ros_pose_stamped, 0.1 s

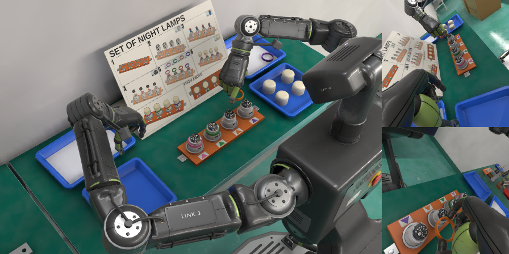R 426 -83 92, 0 0 -100, -45 89 0, 25, tips 16 19 106, 17 75 108, 6 44 64, -10 41 57, -22 41 52. L 431 313 172, -1 -1 -100, -17 98 0, 40, tips 15 -9 124, 15 -84 125, 7 -43 74, -10 -40 66, -22 -39 59. Base. Camera -256 712 1106, 50 -44 -75, -66 -75 0
right_pose: {position: {x: 0.4256, y: -0.0827, z: 0.0922}, orientation: {x: 0.231, y: -0.973, z: 0.000, w: 0.000}}
right_gripper: {position: 0.0254}
right_thumb: {thumb_x: 0.0159, thumb_y: 0.0191, thumb_z: 0.1064}
right_index: {index_x: 0.0167, index_y: 0.0747, index_z: 0.1077}
right_middle: {middle_x: 0.0063, middle_y: 0.0444, middle_z: 0.0645}
right_ring: {ring_x: -0.0104, ring_y: 0.0414, ring_z: 0.0575}
right_little: {little_x: -0.0217, little_y: 0.0409, little_z: 0.0524}
left_pose: {position: {x: 0.4314, y: 0.3126, z: 0.1718}, orientation: {x: 0.088, y: -0.996, z: 0.002, w: 0.007}}
left_gripper: {position: 0.0397}
left_thumb: {thumb_x: 0.0150, thumb_y: -0.0090, thumb_z: 0.1244}
left_index: {index_x: 0.0152, index_y: -0.0839, index_z: 0.1251}
left_middle: {middle_x: 0.0066, middle_y: -0.0434, middle_z: 0.0745}
left_ring: {ring_x: -0.0099, ring_y: -0.0399, ring_z: 0.0657}
left_little: {little_x: -0.0216, little_y: -0.0388, little_z: 0.0595}
base: {forward: 0.0000, left: 0.0000, turn_left: 0.000}

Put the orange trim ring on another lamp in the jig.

right_pose: {position: {x: 0.4080, y: -0.0437, z: 0.0853}, orientation: {x: 0.294, y: -0.956, z: 0.000, w: 0.001}}
right_gripper: {position: 0.0102}
right_thumb: {thumb_x: 0.0163, thumb_y: 0.0220, thumb_z: 0.1055}
right_index: {index_x: 0.0173, index_y: 0.0706, index_z: 0.1066}
right_middle: {middle_x: 0.0063, middle_y: 0.0446, middle_z: 0.0651}
right_ring: {ring_x: -0.0106, ring_y: 0.0416, ring_z: 0.0572}
right_little: {little_x: -0.0213, little_y: 0.0408, little_z: 0.0524}
left_pose: {position: {x: 0.4311, y: 0.3132, z: 0.1704}, orientation: {x: 0.088, y: -0.996, z: 0.002, w: 0.008}}
left_gripper: {position: 0.0394}
left_thumb: {thumb_x: 0.0149, thumb_y: -0.0085, thumb_z: 0.1244}
left_index: {index_x: 0.0153, index_y: -0.0841, index_z: 0.1250}
left_middle: {middle_x: 0.0066, middle_y: -0.0434, middle_z: 0.0746}
left_ring: {ring_x: -0.0099, ring_y: -0.0399, ring_z: 0.0658}
left_little: {little_x: -0.0214, little_y: -0.0389, little_z: 0.0593}
